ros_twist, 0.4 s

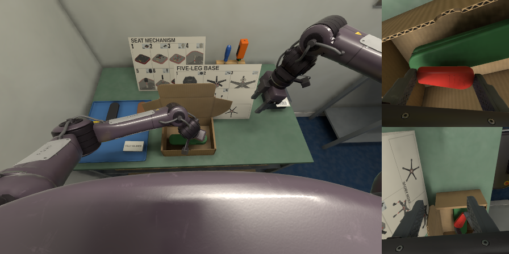R 476 -282 1069, 0 20 -98, -100 0 0, 60. L 429 -33 882, 29 -13 -95, 42 91 0, 80. Base. Camera 120 -5 1573, 46 -1 -89, -3 -100 0

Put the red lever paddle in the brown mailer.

right_twist: {linear: {x: 0.000, y: 0.001, z: 0.001}, angular: {x: 0.00, y: 0.00, z: 0.00}}
right_gripper: {position: 0.060}
left_twist: {linear: {x: -0.001, y: -0.022, z: -0.054}, angular: {x: 0.01, y: 0.00, z: 0.00}}
left_gripper: {position: 0.094}
cmd_vel: {linear: {x: 0.000, y: 0.000}, angular: {z: 0.000}}
